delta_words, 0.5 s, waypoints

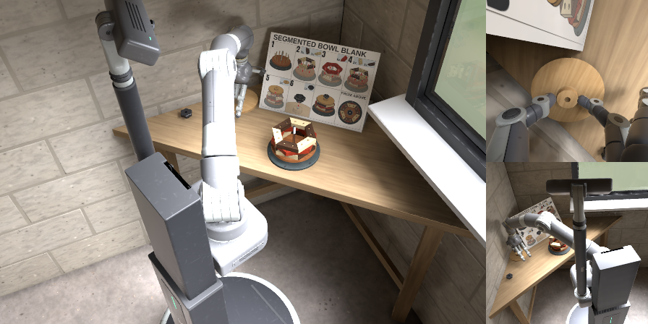R -89 1319 1535, -7 100 3, -28 1 -96, 38, tips 0 -32 176, 30 125 157, 0 29 178, -30 125 157. Base. Camera 1355, -4 75 66, 100 6 0

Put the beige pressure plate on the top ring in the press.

R near 1 tipnear 1 close 23t500528489i500490508m500461483r500490508 B500500500
